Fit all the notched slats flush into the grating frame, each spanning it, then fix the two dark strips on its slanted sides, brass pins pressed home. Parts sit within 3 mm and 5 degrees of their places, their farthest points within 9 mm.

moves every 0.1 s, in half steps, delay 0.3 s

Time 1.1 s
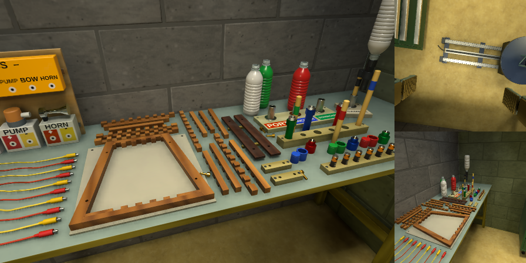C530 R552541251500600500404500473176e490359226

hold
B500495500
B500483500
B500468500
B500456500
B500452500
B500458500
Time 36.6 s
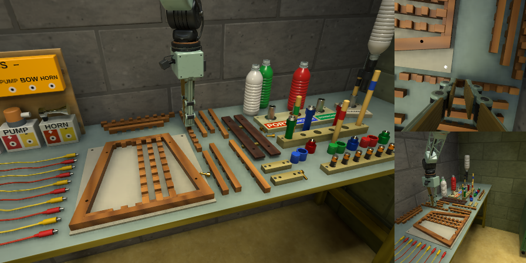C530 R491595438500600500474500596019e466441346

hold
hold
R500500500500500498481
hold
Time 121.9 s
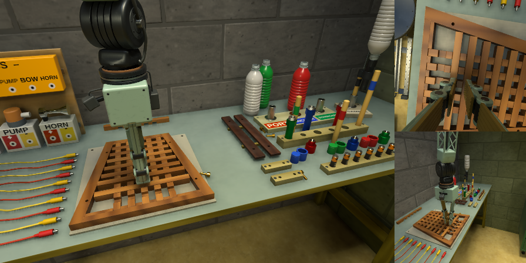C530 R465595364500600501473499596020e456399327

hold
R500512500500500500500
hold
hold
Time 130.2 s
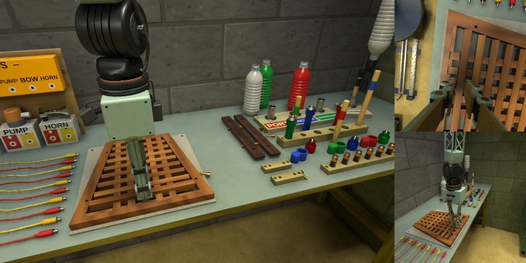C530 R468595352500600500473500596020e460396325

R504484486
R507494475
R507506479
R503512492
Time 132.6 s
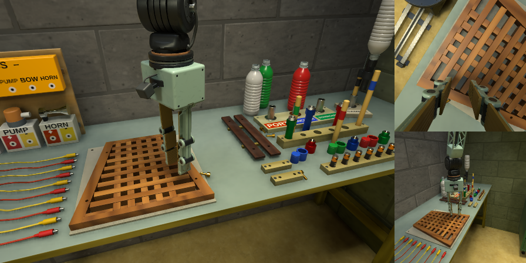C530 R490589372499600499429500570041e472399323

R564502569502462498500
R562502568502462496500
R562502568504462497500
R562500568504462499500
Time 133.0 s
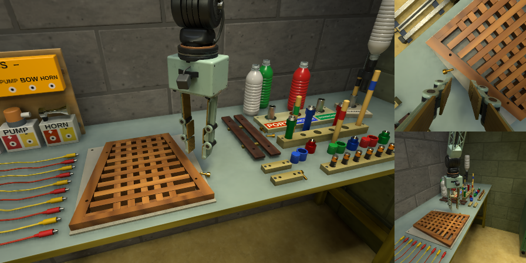C530 R503589387499600499412499547041e478407326

R564502569504462499500
R562502568504462499500
R562500568504462497500
R562502568504462497500
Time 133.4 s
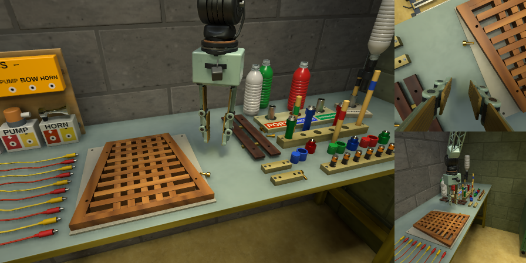C530 R516589402499600498402499520041e484418329

R562506568504462497500
R558510564504464499500
R544522550504468499500
R528532532504476497500
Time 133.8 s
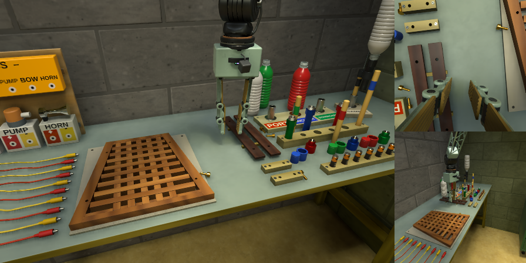C530 R529589416499600499400499491041e490432333

R512530514504488497500
R503518504504496497500
R500510500
hold
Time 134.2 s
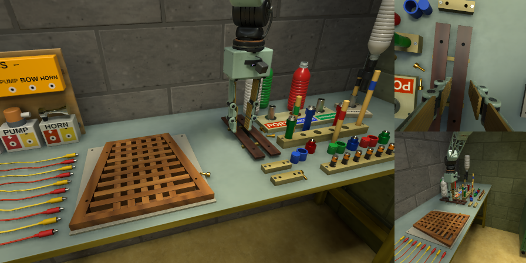C530 R536594424499600499404499473041e493444336

hold
R500498500500500500500
hold
hold
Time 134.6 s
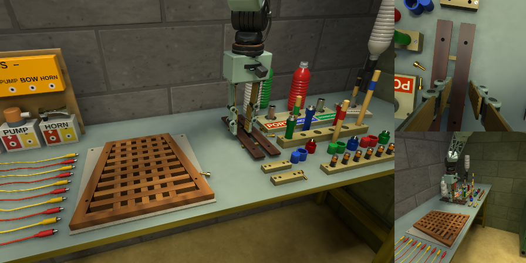C530 R536595423500600500404500473041e493444336

R500510500
R500516500
R500518500
R500512500
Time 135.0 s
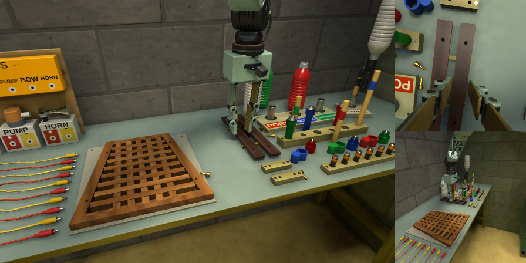C530 R536595424500600500404500473041e493444336

hold
R500504502
R500500500500500500460
hold
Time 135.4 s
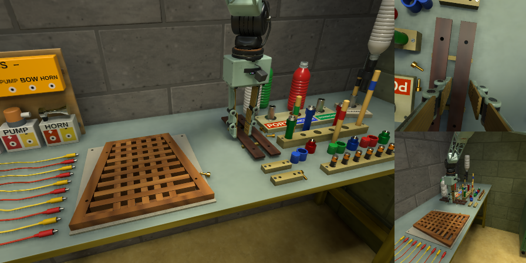C530 R536598424500600500404500473041e493446337

R500500500
hold
hold
hold
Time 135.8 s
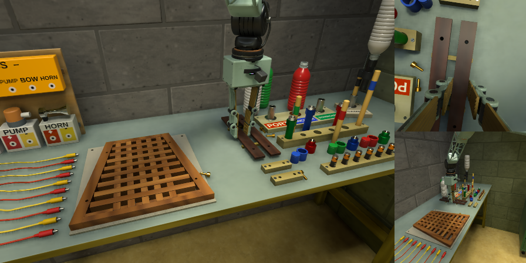C530 R536598424500600500404500473033e493446337

R500480500
R495458495
R471444478500496500500
R443452458500492500500
R423470442498492500500
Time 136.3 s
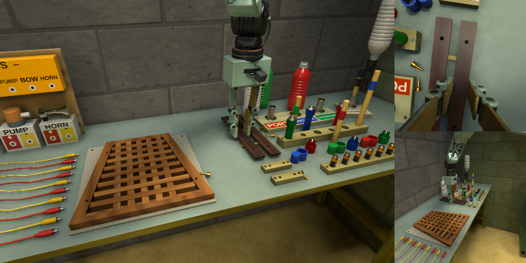C530 R536596424500600500404500473033e493443336

R412486432496492501500
R408500432496490501500
R408502430496490503500
R406500430496492503500
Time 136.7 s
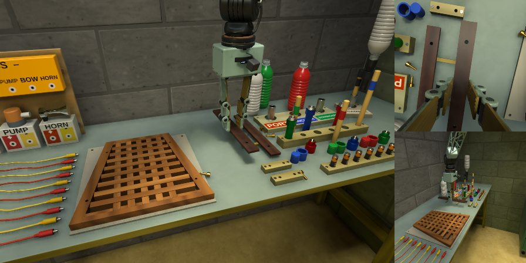C530 R524587414501600502405502469033e485423331

R408500430496492503500
R410502434496490503500
R417506439494492503500
R439518454494494503500
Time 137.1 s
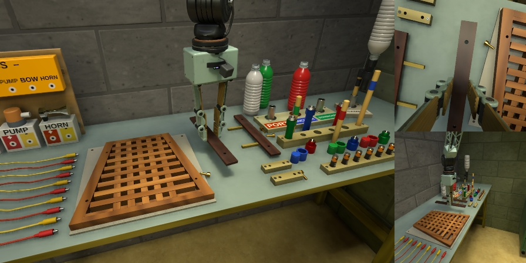C530 R504588399501600502407502463033e475410328

R461528471496496503500
R483528488498496504500
R495522495
R500510500
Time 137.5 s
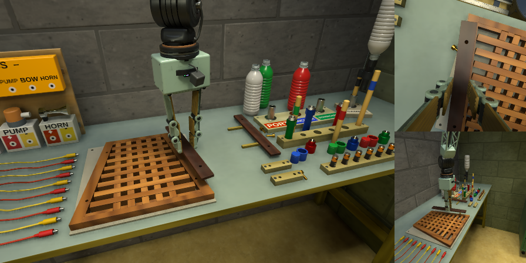C530 R489590388501600501409501458033e468405328

hold
hold
hold
R500504500
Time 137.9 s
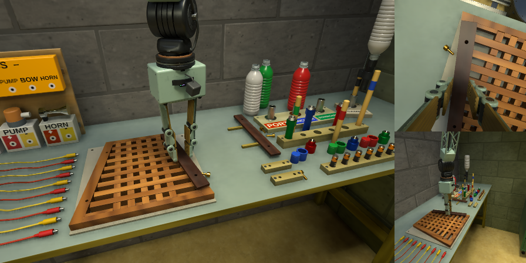C530 R488594387500600500410500456033e469408329

R500508498
hold
R500504500500500500510
R500502500500500500506
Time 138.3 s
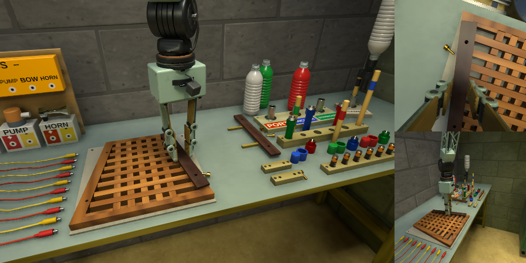C530 R488594387500600500410500456033e469408330

hold
hold
hold
hold
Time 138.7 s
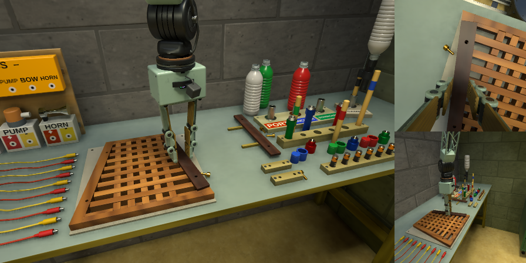C530 R488595387500600500410500456036e469409330

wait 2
R504480502
R513462508500502500503
R541460527500504500500
R573478548500506500500
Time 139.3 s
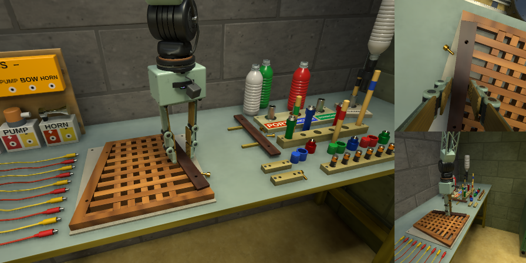C530 R488595387500600500410500456039e469408329

R591494560500508500500
R595498561500508500500
R595500563500508500500
R597504563502508498500
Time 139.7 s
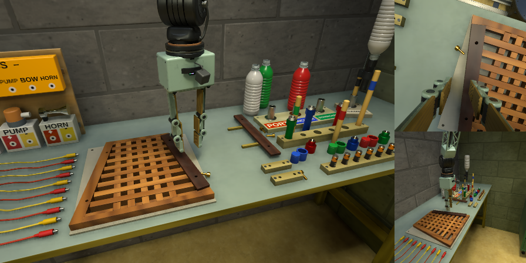C530 R498588394500600500409500459042e475410328

R597504563504508497500
R595502563504508497500
R595502563502508496500
R595504561502506496500
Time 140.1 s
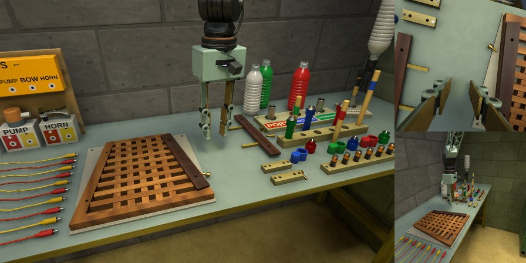C530 R518587407499600499406498465042e486423331

R591508560504506497500
R586516555504506497500
R561528540504506497500
R535538525504504497500
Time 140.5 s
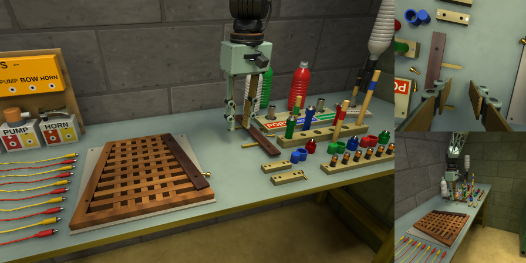C530 R538587420499600498405498469042e495440334

R515532512
R505522505
hold
hold
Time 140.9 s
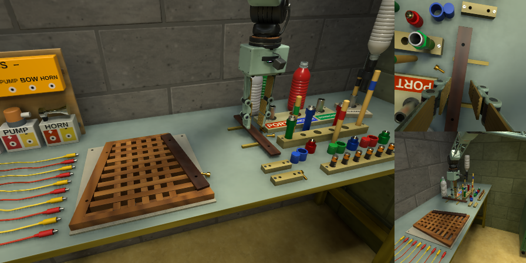C530 R549593427499600499404498473042e500455336

hold
hold
R500510500
R500516500
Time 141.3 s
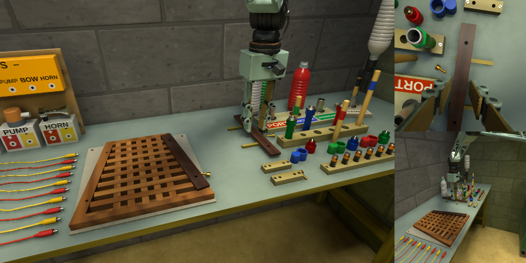C530 R549595427500600500404500473042e499454336

R500518500
R500512500
R500508500
hold
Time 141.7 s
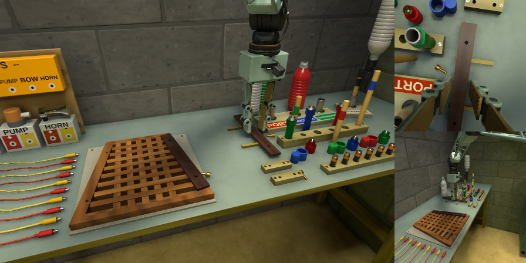C530 R549596427500600500404500473042e499455336

hold
R500500500500502500460
R500500500500502500460
R500500500500500500460
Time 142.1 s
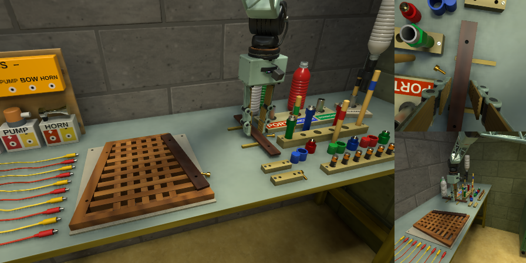C530 R549598427500600500404500473042e500457336

R500500500500500500466
R500500500
hold
hold
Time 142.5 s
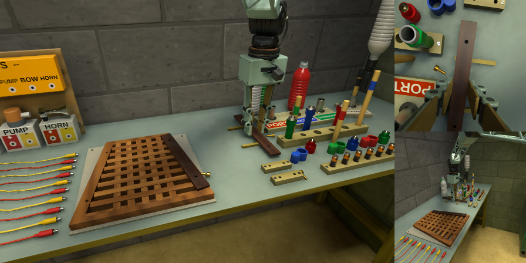C530 R549598427500600500404500473033e500457336

hold
R500480500
R494460497
R472442486
R443448473500502500500
R418464461498504500500
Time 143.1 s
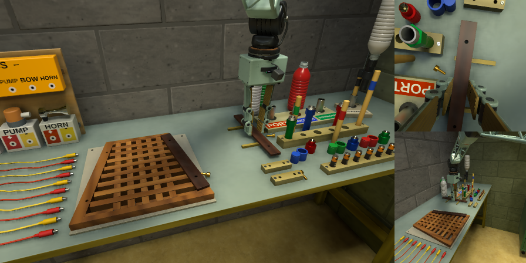C530 R549596427500600500404500474033e499453336

R403484455498504502500
R397500453496504501500
R397500451496504503500
R397500453496504503500
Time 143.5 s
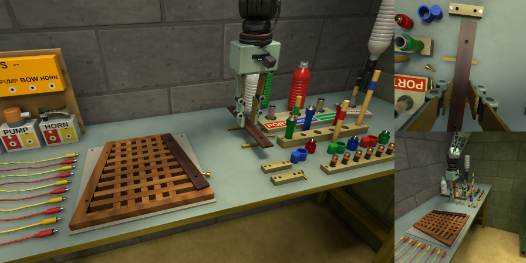C530 R536587421501600502403502476033e491432333

R399500453496504503500
R397500453496504503500
R397500453496504503500
R399500453496504501500
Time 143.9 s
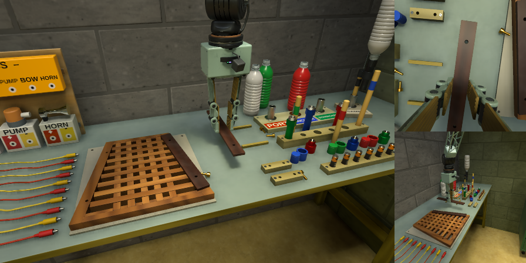C530 R514587411501600502402502479033e479418331

R399502453496504503500
R399500453498504504500
R399500453498504504500
R397500453498504502500
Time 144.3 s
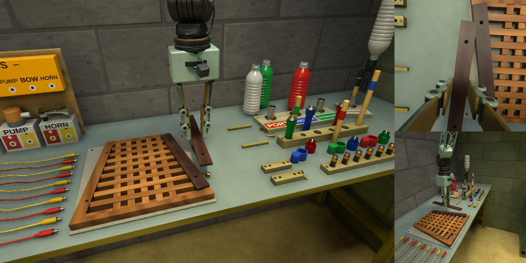C530 R493587400502600501402502482033e467408330

R399500453498504502500
R399500453496504503500
R399500453496504503500
R399502453498504504500
